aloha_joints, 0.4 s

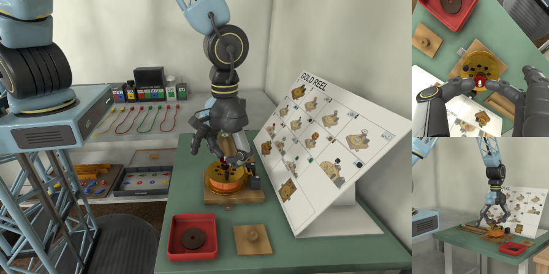R joints 42 28 25 126 -23 30 -121, 540 -178 95, 1 0 -100, -52 85 0, 18, tips 0 -23 158, 30 98 175, 0 19 160, -30 98 176. Torso joints 484. Camera 444 -643 420, 9 88 -47, 99 -12 -4
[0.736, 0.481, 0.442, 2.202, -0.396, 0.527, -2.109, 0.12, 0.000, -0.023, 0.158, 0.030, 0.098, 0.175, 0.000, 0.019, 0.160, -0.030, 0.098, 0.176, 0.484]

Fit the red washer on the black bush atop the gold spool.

[0.720, 0.502, 0.424, 2.205, -0.416, 0.503, -2.092, 0.02, 0.000, -0.018, 0.156, 0.030, 0.097, 0.176, 0.000, 0.012, 0.157, -0.030, 0.097, 0.176, 0.484]
